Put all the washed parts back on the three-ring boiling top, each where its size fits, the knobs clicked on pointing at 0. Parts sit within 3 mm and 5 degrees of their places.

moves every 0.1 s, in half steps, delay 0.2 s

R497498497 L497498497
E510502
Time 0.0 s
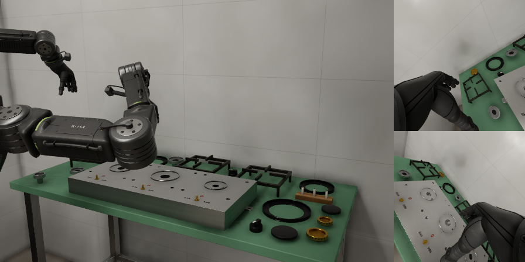C512 R457557534500600500519500598081t513490603i518589604m503590605r489590602l476588586e465545444 L379533594500600500481500402081t513510603i518411604m503410605r489410602l476412586e304489541

E535506
E569512
E597518
R497498500 E610520
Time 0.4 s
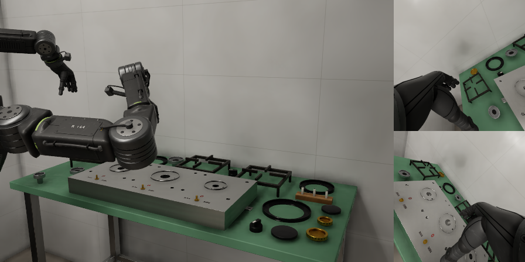C512 R457557533500600500519500598081t513490603i518589604m503590605r489590602l476588586e465545444 L379533594500600500481500402081t513510603i518411604m503410605r489410602l476412586e304489541

E602519
E575514
hold
hold
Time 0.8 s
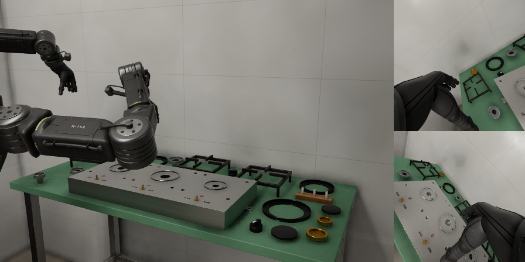C512 R457557534500600500519500598081t513490603i518589604m503590605r489590602l476588586e465545444 L379533594500600500481500402081t513510603i518411604m503410605r489410602l476412586e304489541

hold
hold
hold
hold
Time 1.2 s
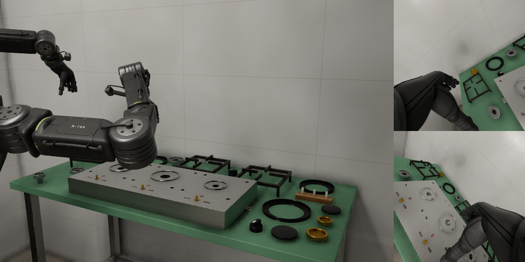C512 R457557534500600500519500598081t513490603i518589604m503590605r489590602l476588586e465545444 L379533594500600500481500402081t513510603i518411604m503410605r489410602l476412586e304489541

hold
R498494498 L498496498
R498482498e500484500 L498484498e502486502
R498466498e500466500 L498466498e502468502
R498446498e500450500 L496446499e502452502
R497432497e501442504 L495432497e504444499
R497430497e501440504 L495430497e504444499
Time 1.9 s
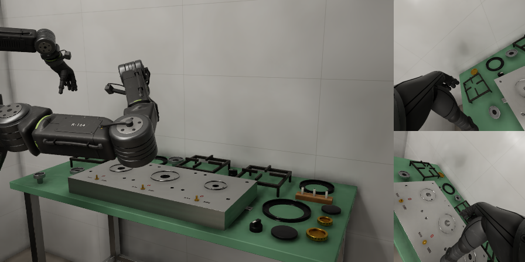C512 R457555534500600500519500598081t513490603i518589604m503590605r489590602l476588586e465543444 L379531594500600500481500402081t513510603i518411604m503410605r489410602l476412586e304488541

R498434498e501442504 L498434498e504444499
R498442498e500442502 L498442498e504446501
R498442498e500442502 L498442498e504446501
R498444498e500444500 L498446498e502446502
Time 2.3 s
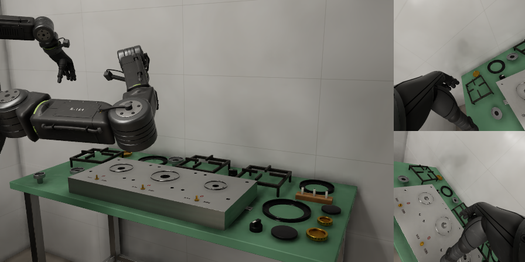C512 R457545534500600500519500598081t513490603i518589604m503590605r489590602l476588586e465534444 L379521594500600500481500402081t513510603i518411604m503410605r489410602l476412586e304478540

R496452499e499446496 L496454499e501446504
Re499460496 L496470499e501462504
hold
hold
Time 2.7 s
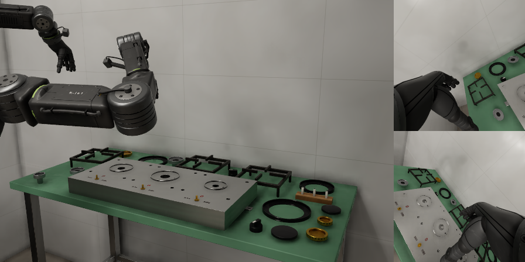C512 R457536534500600500519500598081t513490603i518589604m503590605r489590602l476588586e465525444 L379512594500600500481500402081t513510603i518411604m503410605r489410602l476412586e304470541

hold
hold
R497496497 L497498497
hold
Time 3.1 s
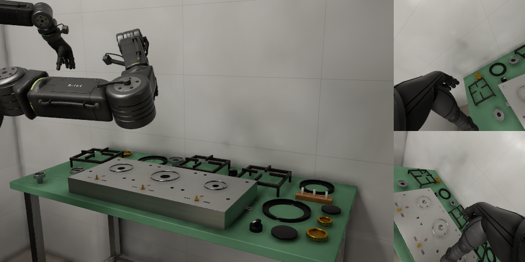C512 R457535534500600500519500598081t513490603i518589604m503590605r489590602l476588586e465522444 L379511594500600500481500402081t513510603i518411604m503410605r489410602l476412586e304467541

hold
B503496498
B508489494
B513480489
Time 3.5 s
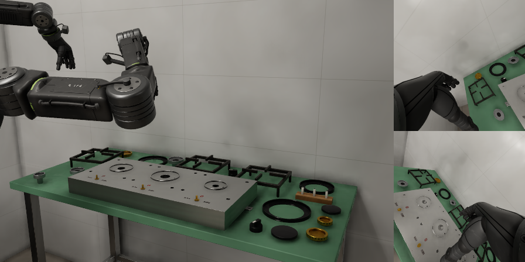C512 R457535534500600500519500598081t513490603i518589604m503590605r489590602l476588586e465522444 L379511594500600500481500402081t513510603i518411604m503410605r489410602l476412586e304467541

B519471484
B524463480
B528456476
B531451474
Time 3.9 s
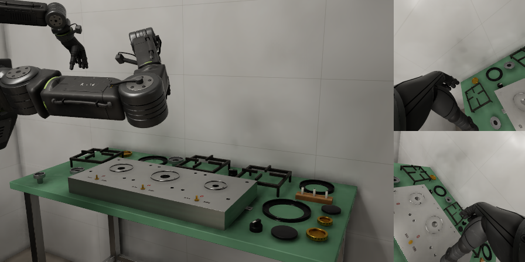C512 R470534533500600500523500597081t513490603i518589604m503590605r489590602l476588586e473522443 L394511597500600500477500403081t513510603i518411604m503410605r489410602l476412586e316467545

B534447472
B536444470
B536443468
B536443469
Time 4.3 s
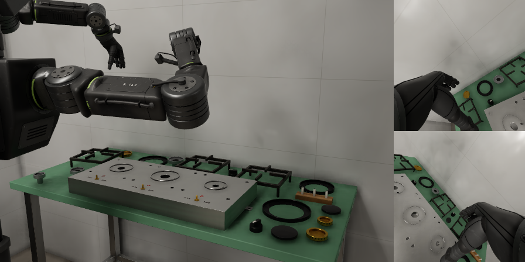C512 R500534531500600500531500595081t513490603i518589604m503590605r489590602l476588586e495522441 L430511601500600500469500405081t513510603i518411604m503410605r489410602l476412586e345467555

B535444470
B534447471
B531452473
B527458477
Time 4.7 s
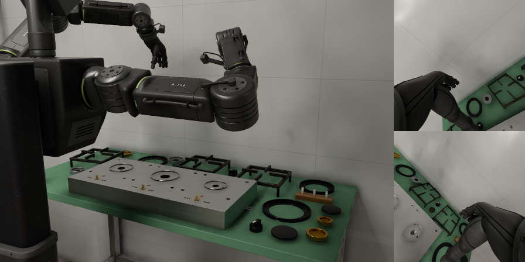C512 R534535526500600500539500592081t513490603i518589604m503590605r489590602l476588586e520522437 L470511601499600500460500408081t513510603i518411604m503410605r489410602l476412586e381467564

B523464481
B519472485
B513480489
B507489494
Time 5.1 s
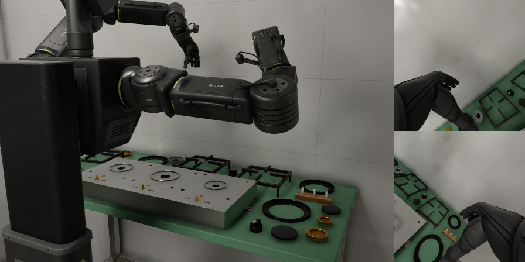C512 R557535520499600500545500589081t513490603i518589604m503590605r489590602l476588586e538522432 L499511600499600500454500411081t513510603i518411604m503410605r489410602l476412586e409466569

hold
hold
hold
R500500500
